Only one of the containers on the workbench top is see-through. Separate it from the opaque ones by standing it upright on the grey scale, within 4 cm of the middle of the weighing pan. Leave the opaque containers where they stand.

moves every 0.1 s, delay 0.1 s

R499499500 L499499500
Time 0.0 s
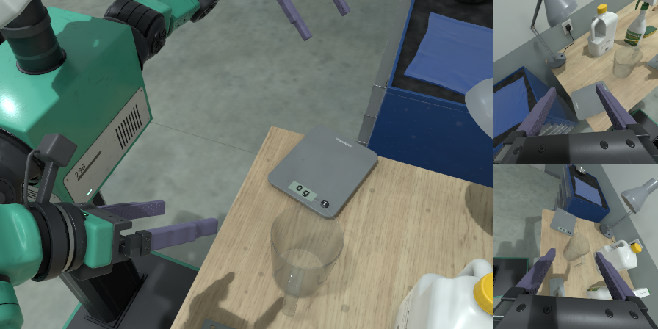C551 R481610315562559552578462450080e403630264 L534608414556563445422517440080e467628474

R504503501501501500500
R511508502502502501500
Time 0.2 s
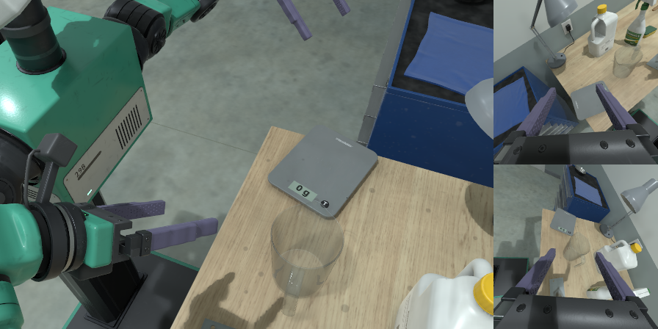C551 R481610315562559552578463450080e403630264 L534608414556563445422517440080e467628474

R520514502504505503500
R529518503506508504500
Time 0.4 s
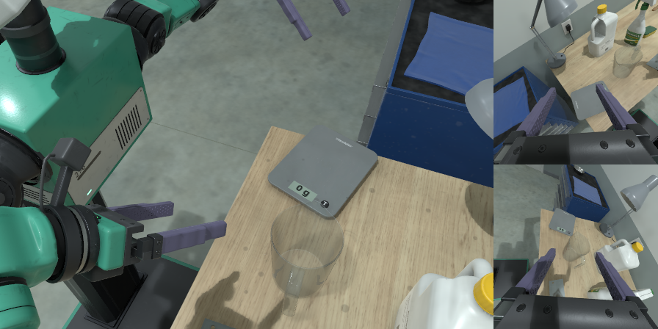C551 R485612316562559552577465447080e403630264 L534608414556563445422517440080e467628474

R534521504508509504500
R536521504509511505491e511495497
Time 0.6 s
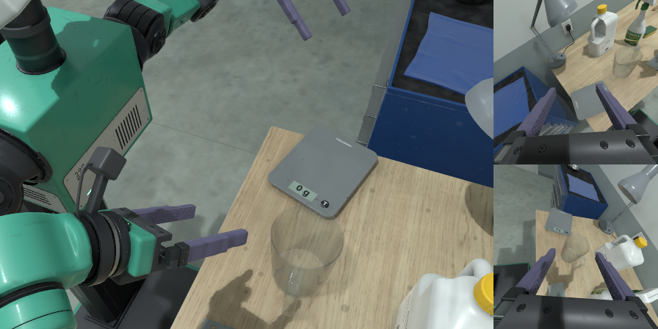C551 R494618317563559551574472439080e403626263 L534608414556563445422517440080e467628474

R536519503510512505500e520504499
R535518503510513505483
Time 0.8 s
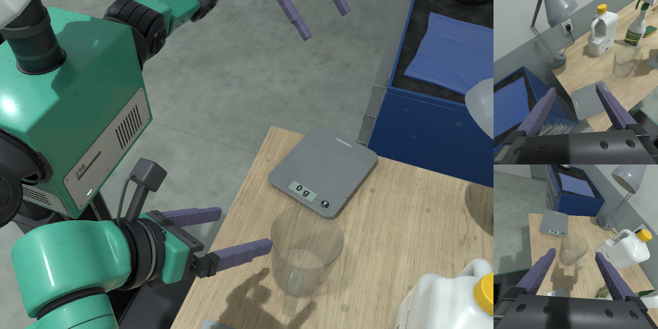C551 R500622318565558549571478433079e405626263 L534608414556563445422517440080e467628474

R535519504510513506500
R535519504510512506491
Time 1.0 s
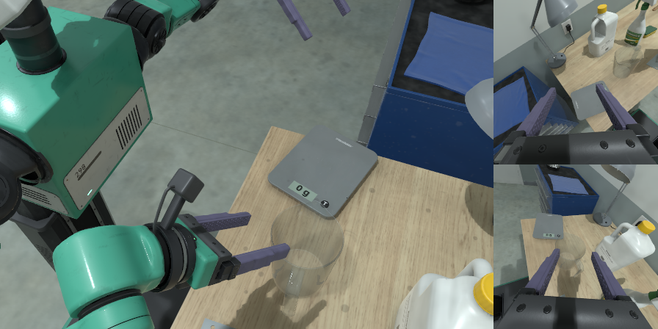C551 R507626318567557548565486426063e410628263 L534608414556563445422517440080e467628474

R535521504510512505500
R534524504510512505500
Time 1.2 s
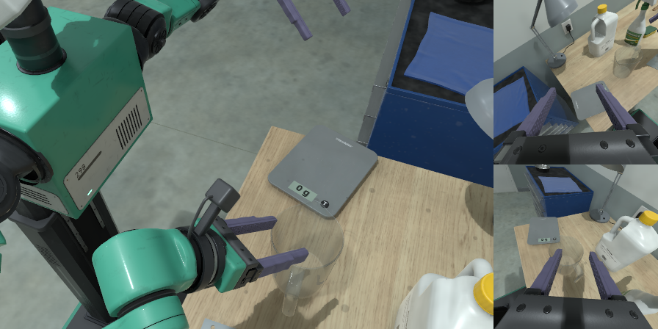C551 R517632319568557546558497418054e420633265 L534608414556563445422517440080e467628474

R529524504508510504500
R522524502505507503500
